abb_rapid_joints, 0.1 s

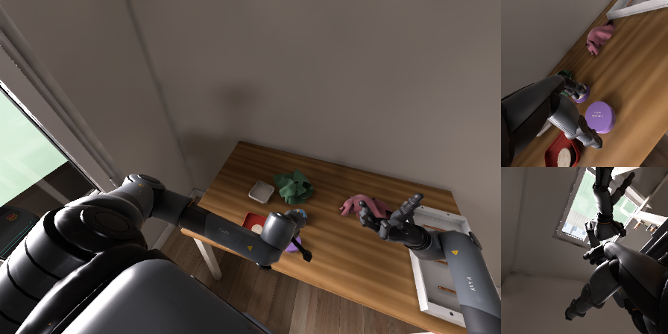R joints 24 26 -12 65 154 -107 110, 509 -116 325, 0 36 93, -54 78 -31, 96, tips 17 -13 122, 29 106 124, 6 107 125, -13 40 67. L joints 29 49 -78 119 1 -69 83, 441 66 71, -1 2 -100, -99 12 1, 92, tips 17 8 123, 29 -101 125, 6 -101 124, -13 -40 67. Torso joints 766. Camera 119 41 721, 59 35 -73, 52 -86 0
T_ROB_R: MoveAbsJ [24.1,25.8,-12.0,65.3,154.1,-106.6,109.5], vmax, fine, tool0;
T_ROB_R: g_MoveTo 96.0;
T_ROB_R: Set_thumb [17.1,-13.0,121.7];
T_ROB_R: Set_index [29.0,105.6,123.6];
T_ROB_R: Set_middle [5.6,107.1,124.7];
T_ROB_R: Set_ring [-13.1,40.4,66.7];
T_ROB_L: MoveAbsJ [29.0,48.5,-77.6,118.7,0.6,-69.3,83.2], vmax, fine, tool0;
T_ROB_L: g_MoveTo 92.5;
T_ROB_L: Set_thumb [16.7,7.9,123.3];
T_ROB_L: Set_index [28.5,-101.0,124.9];
T_ROB_L: Set_middle [5.6,-101.2,124.4];
T_ROB_L: Set_ring [-13.1,-40.4,66.8];
Set_torso [765.8];

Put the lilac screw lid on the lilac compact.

T_ROB_R: Set_thumb [17.2,-13.1,121.6];
T_ROB_R: Set_index [29.3,105.9,123.6];
T_ROB_R: Set_middle [5.6,107.3,124.7];
T_ROB_R: Set_ring [-13.5,39.5,66.5];
T_ROB_L: MoveAbsJ [28.9,48.2,-77.5,118.6,0.5,-69.7,83.6], vmax, fine, tool0;
T_ROB_L: Set_thumb [16.6,7.7,123.2];
T_ROB_L: Set_index [28.3,-101.0,124.9];
T_ROB_L: Set_middle [5.6,-101.4,124.4];
T_ROB_L: Set_ring [-13.2,-40.4,66.9];
